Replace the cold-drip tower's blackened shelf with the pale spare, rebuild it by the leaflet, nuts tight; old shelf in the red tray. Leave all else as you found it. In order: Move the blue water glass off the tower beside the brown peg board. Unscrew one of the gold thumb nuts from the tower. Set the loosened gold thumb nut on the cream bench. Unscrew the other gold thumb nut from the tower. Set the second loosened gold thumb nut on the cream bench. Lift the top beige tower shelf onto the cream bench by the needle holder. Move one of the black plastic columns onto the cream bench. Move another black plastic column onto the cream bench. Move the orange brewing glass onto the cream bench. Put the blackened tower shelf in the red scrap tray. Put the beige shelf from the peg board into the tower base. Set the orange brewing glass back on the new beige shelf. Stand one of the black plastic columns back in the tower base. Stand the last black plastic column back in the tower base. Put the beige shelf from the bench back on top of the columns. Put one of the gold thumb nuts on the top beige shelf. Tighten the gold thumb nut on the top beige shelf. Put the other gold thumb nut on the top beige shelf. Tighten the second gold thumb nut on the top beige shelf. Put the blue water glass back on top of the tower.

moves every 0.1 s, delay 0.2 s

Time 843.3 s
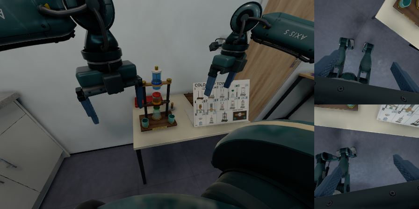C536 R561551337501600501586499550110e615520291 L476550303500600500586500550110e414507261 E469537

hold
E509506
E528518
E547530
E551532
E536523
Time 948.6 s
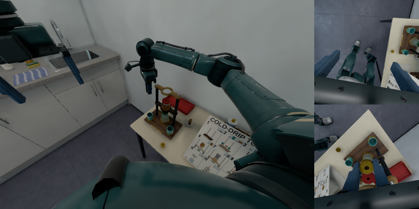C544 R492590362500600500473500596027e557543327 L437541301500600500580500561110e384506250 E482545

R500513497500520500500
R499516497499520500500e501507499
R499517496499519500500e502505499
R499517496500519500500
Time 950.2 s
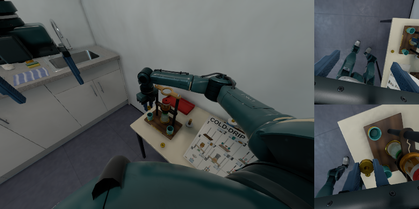C544 R490618356500600500579500562027e558560325 L437541301500600500580500561110e384506250 E482545

R499517496500519500500e500509497
R499518495500519500500e499510497
R499518496500520500500
R499518496500520500500
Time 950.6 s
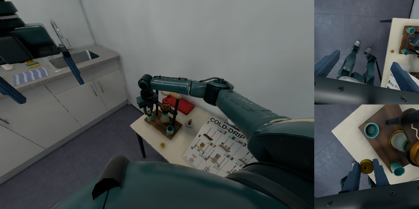C544 R490626354500600500593500536027e557563324 L437541301500600500580500561110e384506250 E482545

R499517496500519500500
R499517495500519500500
R499517496500520500500
R500518496500519500500
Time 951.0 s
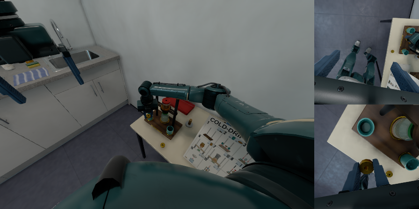C544 R490634352500600500600500507027e556568322 L437541301500600500580500561110e384506250 E482545

R499518496500519501500
R499518495500520501500
R499517496500520500500
R499517496500519500500e497507497
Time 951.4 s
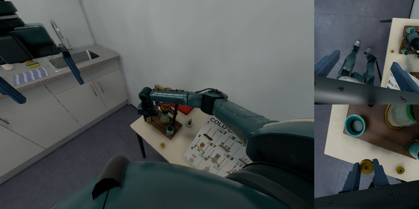C544 R489641350500600500598500478027e556573320 L437541301500600500580500561110e384506250 E482545

R499515496500519500500
R500511497500518500500
R500506498500511500500
R500502500500504500500
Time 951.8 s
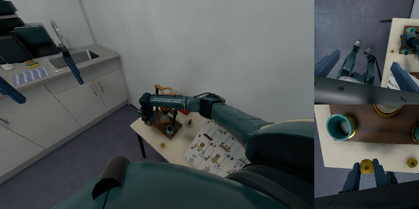C544 R489648349500600500587500451027e555576318 L437541301500600500580500561110e384506250 E482545

hold
hold
R499503499500508500500
R499508498500514500500
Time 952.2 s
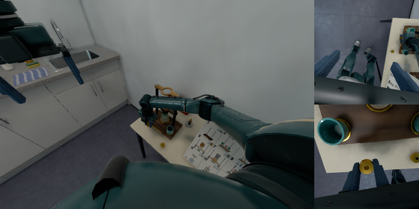C544 R489649349500600500584500445027e554577318 L437541301500600500580500561110e384506250 E482545

R499521497500511500500
R499532497
R500532497
R500523499
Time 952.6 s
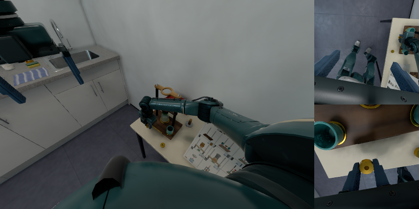C544 R489656348500600500575500434027e552581315 L437541301500600500580500561110e384506250 E482545

R500515500
R500510500
R500505500
hold
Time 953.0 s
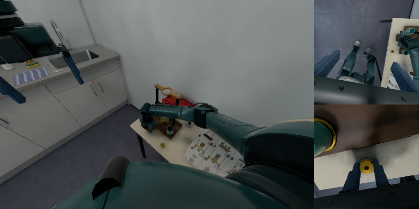C544 R488665347500600500575500434027e549584313 L437541301500600500580500561110e384506250 E482545

hold
R500501500500500500511
hold
hold
